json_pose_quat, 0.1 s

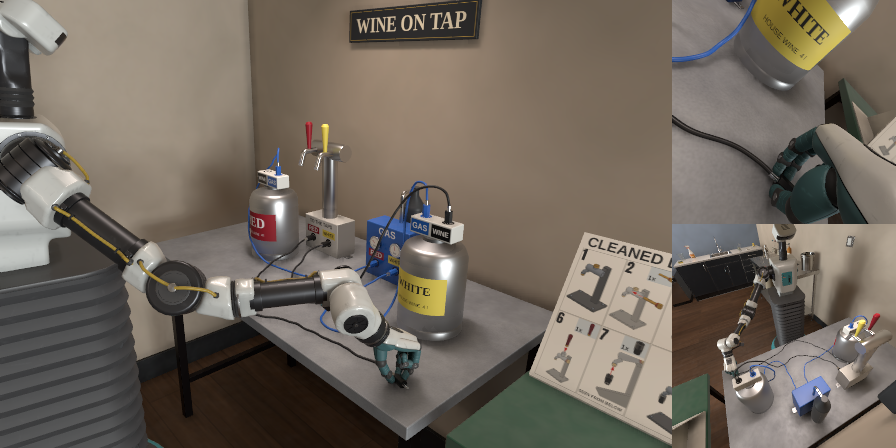R 596 -549 755, 8 -7 -99, 99 10 7, 10, tips 16 36 123, 23 60 124, 6 61 124, -10 40 59, -21 40 53. Base. Camera 46 -1201 1363, 50 81 -32, 85 -52 1
{"arm": {"position": [0.596, -0.549, 0.755], "rotation": [0.054, 0.672, 0.738, -0.002], "gripper": 0.010, "thumb": [0.016, 0.036, 0.123], "index": [0.023, 0.060, 0.124], "middle": [0.006, 0.061, 0.124], "ring": [-0.010, 0.040, 0.059], "little": [-0.021, 0.040, 0.053]}, "base": [0.000, 0.000, 0.000]}

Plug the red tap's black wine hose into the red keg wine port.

{"arm": {"position": [0.595, -0.549, 0.773], "gripper": 0.000, "thumb": [0.016, 0.048, 0.119], "index": [0.022, 0.056, 0.123], "middle": [0.006, 0.054, 0.121], "ring": [-0.010, 0.040, 0.058], "little": [-0.021, 0.041, 0.051]}}
